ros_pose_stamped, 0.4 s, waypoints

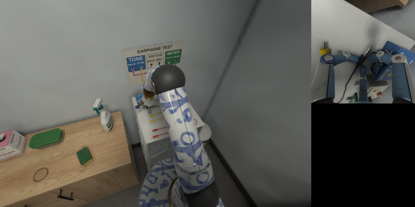R 601 100 5, 26 5 -96, 96 3 26, 26, tips 0 -20 132, 18 11 133, -18 11 133. Base. Head -9 48. Camera 17 139 693, 66 -10 -74, -16 -99 0
pose: {position: {x: 0.6008, y: 0.1003, z: 0.0053}, orientation: {x: 0.688, y: 0.713, z: 0.111, w: 0.076}}
gripper: {position: 0.0257}
thumb: {thumb_x: 0.0000, thumb_y: -0.0204, thumb_z: 0.1319}
index: {index_x: 0.0183, index_y: 0.0109, index_z: 0.1329}
middle: {middle_x: -0.0179, middle_y: 0.0108, middle_z: 0.1328}
base: {forward: 0.0000, left: 0.0000, turn_left: 0.000}
head: {pan: -0.156, tilt: 0.840}

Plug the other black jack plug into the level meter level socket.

pose: {position: {x: 0.6006, y: 0.1006, z: 0.0038}, orientation: {x: 0.688, y: 0.713, z: 0.112, w: 0.076}}
gripper: {position: 0.0144}
thumb: {thumb_x: 0.0000, thumb_y: -0.0160, thumb_z: 0.1328}
index: {index_x: 0.0122, index_y: 0.0072, index_z: 0.1330}
middle: {middle_x: -0.0125, middle_y: 0.0070, middle_z: 0.1328}
base: {forward: 0.0003, left: -0.0006, turn_left: -0.001}
head: {pan: -0.159, tilt: 0.839}
